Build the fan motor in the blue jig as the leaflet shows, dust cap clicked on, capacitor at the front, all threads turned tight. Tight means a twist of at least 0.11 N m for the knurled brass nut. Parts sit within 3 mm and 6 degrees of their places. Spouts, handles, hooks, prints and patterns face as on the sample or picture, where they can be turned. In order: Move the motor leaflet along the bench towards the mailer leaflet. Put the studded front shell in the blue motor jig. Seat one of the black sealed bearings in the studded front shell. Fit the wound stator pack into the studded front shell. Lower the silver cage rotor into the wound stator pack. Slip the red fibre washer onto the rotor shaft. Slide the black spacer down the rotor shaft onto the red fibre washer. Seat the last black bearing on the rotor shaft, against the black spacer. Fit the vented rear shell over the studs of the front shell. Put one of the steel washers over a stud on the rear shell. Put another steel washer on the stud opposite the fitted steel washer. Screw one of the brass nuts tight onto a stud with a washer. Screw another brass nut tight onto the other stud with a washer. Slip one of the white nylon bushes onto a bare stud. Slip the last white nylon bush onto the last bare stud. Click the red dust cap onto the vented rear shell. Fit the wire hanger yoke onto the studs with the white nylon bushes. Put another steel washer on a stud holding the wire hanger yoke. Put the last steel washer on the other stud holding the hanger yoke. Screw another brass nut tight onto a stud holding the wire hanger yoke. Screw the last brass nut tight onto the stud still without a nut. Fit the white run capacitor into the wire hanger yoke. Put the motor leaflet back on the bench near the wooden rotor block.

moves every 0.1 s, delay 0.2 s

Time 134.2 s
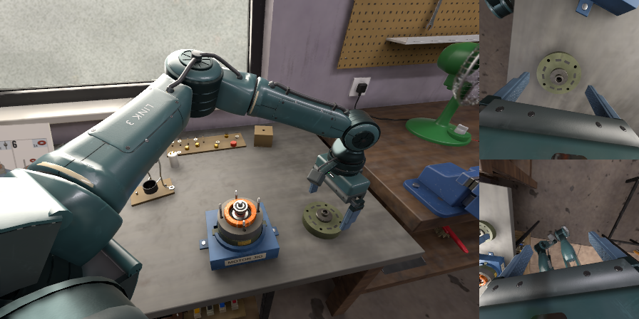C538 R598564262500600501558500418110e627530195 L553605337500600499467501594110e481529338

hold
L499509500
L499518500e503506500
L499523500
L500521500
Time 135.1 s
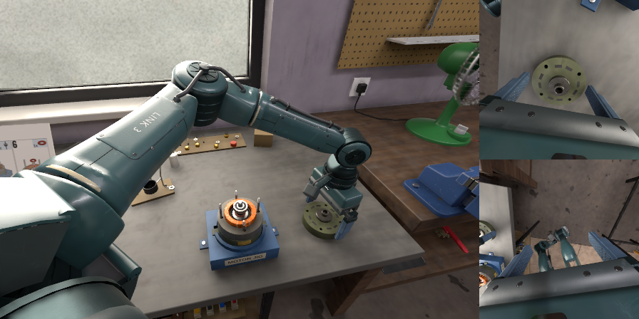C538 R598564262500600501558500418110e627530195 L553616337500600499467501594110e483534339

hold
hold
L500500500500500500460
L500500500500500500460
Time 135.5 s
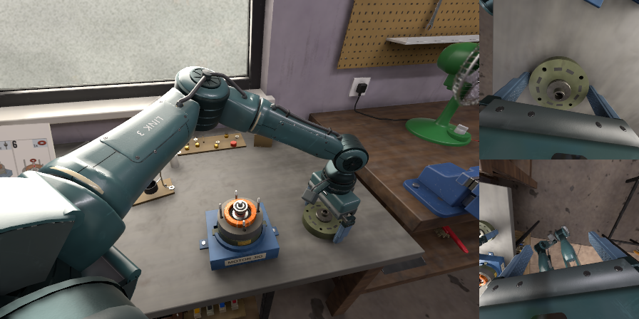C538 R598564262500600501558500418110e627530195 L553618337500600499467501594110e483536339

L500500500500500500460
L500500500500500500460
L500500500500500500490
L500500500500500500490
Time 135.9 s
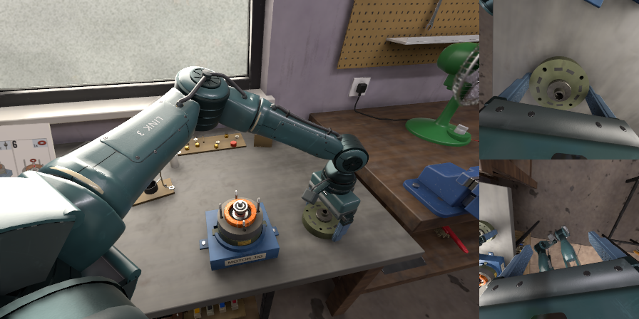C538 R598564262500600501558500418110e627530195 L553618337500600499467501594100e483536339

L500500500500500500490
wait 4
L495484499500498500500
L488467498500496500500e485478503
L480456496500493500500e476469503
L473454494500491501500e469470503
L469455493499489501500e465473502
